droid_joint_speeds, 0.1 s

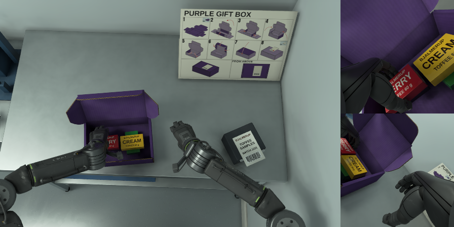R joints 120 66 -115 118 74 -50 40, 529 -226 998, 13 4 -99, 93 34 14, 59, tips 13 3 104, 18 75 105, 3 75 105, -10 76 102, -23 77 91. L joints 108 21 -118 99 63 -60 90, 571 39 895, 0 0 -100, -100 0 0, 59, tips 13 -3 105, 17 -75 106, 4 -74 105, -10 -76 102, -22 -75 91. Torso joints 643. Base. Camera 201 -161 2160, 34 -4 -94, -9 -100 1

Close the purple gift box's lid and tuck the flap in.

[-0.25, -0.12, 0.14, -0.78, 0.92, 0.73, -1.01, 0.32, -0.002, 0.038, 0.000, 0.000, -0.031, 0.000, 0.000, -0.021, 0.000, 0.000, -0.032, 0.000, 0.000, -0.021, 0.007, 0.32, 0.09, 0.19, 0.04, 0.42, -0.17, -0.32, 0.29, -0.001, -0.021, 0.000, 0.000, 0.000, 0.000, 0.000, 0.022, 0.010, 0.000, 0.031, 0.001, -0.011, 0.030, 0.000, 0.001, 0.000, 0.000, 0.00]
